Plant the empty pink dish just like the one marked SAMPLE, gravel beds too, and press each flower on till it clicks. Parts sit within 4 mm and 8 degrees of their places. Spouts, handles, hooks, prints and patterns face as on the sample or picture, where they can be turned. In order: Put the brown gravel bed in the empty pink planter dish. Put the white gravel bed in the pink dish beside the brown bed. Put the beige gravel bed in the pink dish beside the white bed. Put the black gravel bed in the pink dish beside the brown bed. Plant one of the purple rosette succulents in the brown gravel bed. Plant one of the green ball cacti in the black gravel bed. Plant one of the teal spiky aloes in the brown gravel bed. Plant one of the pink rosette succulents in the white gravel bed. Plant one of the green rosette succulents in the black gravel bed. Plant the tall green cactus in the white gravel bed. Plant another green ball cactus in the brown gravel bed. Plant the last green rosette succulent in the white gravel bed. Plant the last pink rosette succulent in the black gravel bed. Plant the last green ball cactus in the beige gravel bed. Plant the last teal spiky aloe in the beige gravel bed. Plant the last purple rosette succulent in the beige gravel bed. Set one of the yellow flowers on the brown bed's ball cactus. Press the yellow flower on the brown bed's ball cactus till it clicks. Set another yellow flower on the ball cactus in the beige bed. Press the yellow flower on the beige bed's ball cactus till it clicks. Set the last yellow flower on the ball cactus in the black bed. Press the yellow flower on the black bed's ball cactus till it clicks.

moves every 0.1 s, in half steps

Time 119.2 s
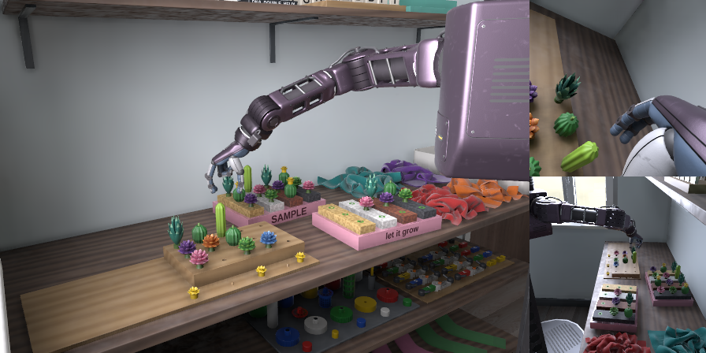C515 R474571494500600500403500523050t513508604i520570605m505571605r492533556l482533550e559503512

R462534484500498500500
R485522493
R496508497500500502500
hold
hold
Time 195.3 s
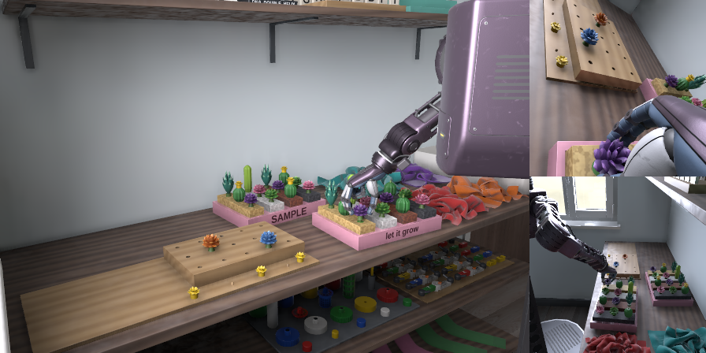C515 R557588502500600496402500518031t512516604i520559606m505561605r491535547l482535542e633502503

R500516500
R498512500
hold
R498504498
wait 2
Rt501508499i499497499m500497499
R498502500t500501500i500500501m500499500
R498500500t500498500i500502500m500502500
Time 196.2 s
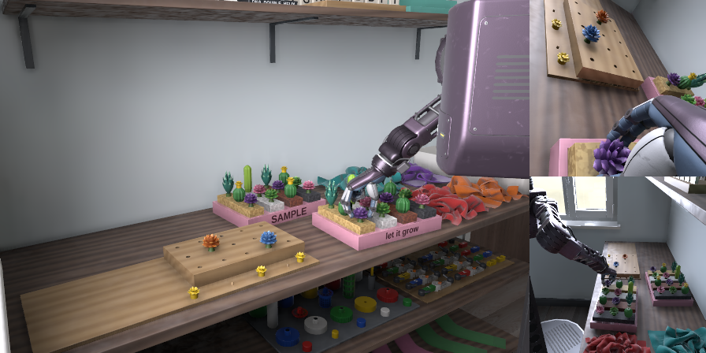C515 R557589502500600496402500518033t512515605i520560605m505561605r491536547l482535542e632504503

R498496498t500496500i500504500m500504500
R498484498t500492500i500510499m500509500r500500501l500499501
R496470497500498500500t500494500i500509500r500500503l500498504
R489456490502492500500t500497500r500498505l500499503
R475450480504484501500r500499503l501498503
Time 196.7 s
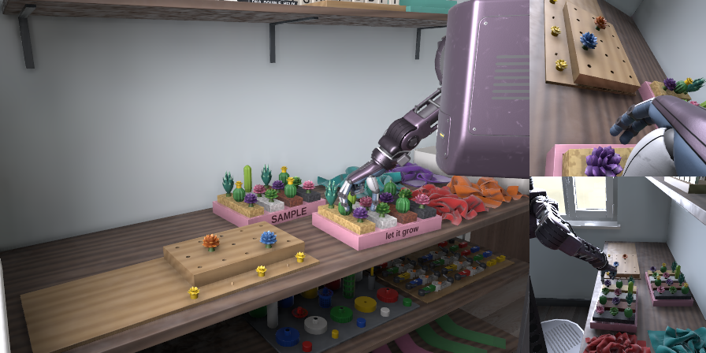C515 R557584501500600496401500516050t512508605i521570605m505570605r491535550l481534545e632499503

R448470461506476499500r500498503l501499504
R422496442508468499500i499500500r500499503
R411516437510464502500
R411522437510462502500r500500502l500500501
R412528435510462502500l500500501
